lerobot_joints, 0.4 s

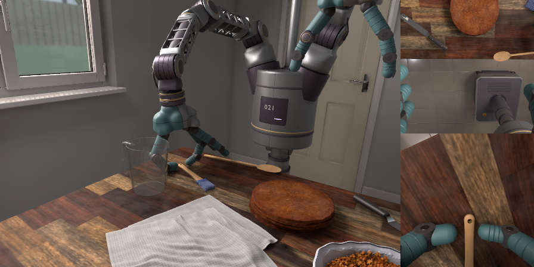R joints 0 78 12 50 -31 64 -136, 846 -53 854, -12 5 -99, -91 39 13, 33, tips 0 -31 206, 37 164 207, 0 30 210, -37 164 207. L joints -3 25 -15 90 -15 63 87, 686 374 1218, 0 0 -100, 0 -100 0, 202, tips 0 120 232, 37 -117 234, 0 -117 234, -37 -117 234. Torso joints 194. Camera 1532 522 1251, -77 -56 -29, -59 81 1
{"right_j1.pos": 0.0, "right_j2.pos": 77.7, "right_j3.pos": 11.6, "right_j4.pos": 49.8, "right_j5.pos": -31.1, "right_j6.pos": 64.5, "right_j7.pos": -135.8, "right_grip.pos": 16, "right_thumb_x.pos": 0.0, "right_thumb_y.pos": -31.0, "right_thumb_z.pos": 206.3, "right_index_x.pos": 36.8, "right_index_y.pos": 163.9, "right_index_z.pos": 206.7, "right_middle_x.pos": 0.0, "right_middle_y.pos": 30.0, "right_middle_z.pos": 210.4, "right_ring_x.pos": -36.8, "right_ring_y.pos": 163.9, "right_ring_z.pos": 206.7, "left_j1.pos": -3.3, "left_j2.pos": 24.6, "left_j3.pos": -14.8, "left_j4.pos": 89.9, "left_j5.pos": -15.2, "left_j6.pos": 63.4, "left_j7.pos": 86.5, "left_grip.pos": 100, "left_thumb_x.pos": 0.0, "left_thumb_y.pos": 119.6, "left_thumb_z.pos": 231.8, "left_index_x.pos": 36.8, "left_index_y.pos": -116.9, "left_index_z.pos": 234.5, "left_middle_x.pos": 0.0, "left_middle_y.pos": -116.9, "left_middle_z.pos": 234.5, "left_ring_x.pos": -36.8, "left_ring_y.pos": -116.9, "left_ring_z.pos": 234.5, "t1.pos": 194.5}

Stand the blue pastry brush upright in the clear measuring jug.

{"right_j1.pos": -0.1, "right_j2.pos": 77.9, "right_j3.pos": 11.7, "right_j4.pos": 49.3, "right_j5.pos": -30.9, "right_j6.pos": 65.3, "right_j7.pos": -135.9, "right_grip.pos": 11, "right_thumb_x.pos": 0.0, "right_thumb_y.pos": -26.6, "right_thumb_z.pos": 207.7, "right_index_x.pos": 36.9, "right_index_y.pos": 164.9, "right_index_z.pos": 206.6, "right_middle_x.pos": 0.0, "right_middle_y.pos": 21.8, "right_middle_z.pos": 210.4, "right_ring_x.pos": -36.9, "right_ring_y.pos": 164.9, "right_ring_z.pos": 206.6, "left_j1.pos": -3.4, "left_j2.pos": 24.6, "left_j3.pos": -14.8, "left_j4.pos": 89.9, "left_j5.pos": -15.2, "left_j6.pos": 63.4, "left_j7.pos": 86.6, "left_grip.pos": 100, "left_thumb_x.pos": 0.0, "left_thumb_y.pos": 119.6, "left_thumb_z.pos": 231.8, "left_index_x.pos": 36.8, "left_index_y.pos": -116.9, "left_index_z.pos": 234.5, "left_middle_x.pos": 0.0, "left_middle_y.pos": -116.9, "left_middle_z.pos": 234.5, "left_ring_x.pos": -36.8, "left_ring_y.pos": -116.9, "left_ring_z.pos": 234.5, "t1.pos": 194.3}
